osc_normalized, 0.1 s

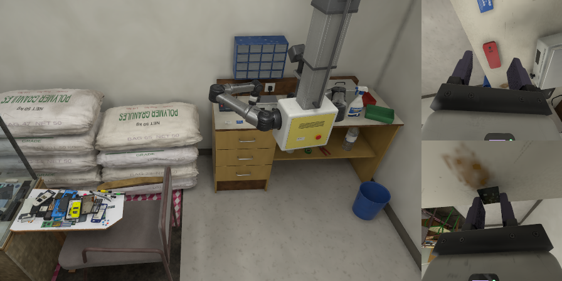R 371 -127 839, -26 1 -97, -3 -100 0, 30. L 441 171 957, 6 6 -100, 83 -56 1, 64. Base. Camera -1248 804 2156, 74 -14 -66, -19 -98 0

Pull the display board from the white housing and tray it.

[0.000, 0.000, 0.048, 0.000, 0.000, 0.000, 0.42, 0.000, 0.000, 0.000, 0.000, 0.000, 0.000, -0.35, 0.000, 0.000, 0.000]
